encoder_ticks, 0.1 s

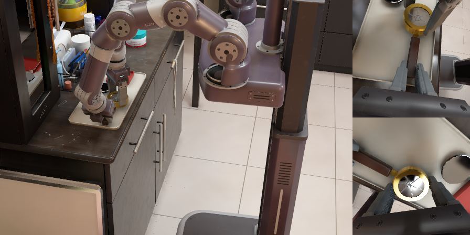R joints -18 57 18 88 -1 17 160, 450 -67 32, 0 0 -100, 62 -79 0, 75. L joints 0 56 38 67 -118 -41 -150, 459 62 27, -5 -58 -81, -100 7 1, 21. Torso joints 820. Base. Camera -7 1621 1164, 12 -81 -58, -99 -16 2
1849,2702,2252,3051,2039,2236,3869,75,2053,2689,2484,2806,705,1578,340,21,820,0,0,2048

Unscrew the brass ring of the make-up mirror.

1848,2700,2254,3051,2037,2236,3741,65,2053,2689,2483,2807,704,1579,341,0,820,0,0,2048
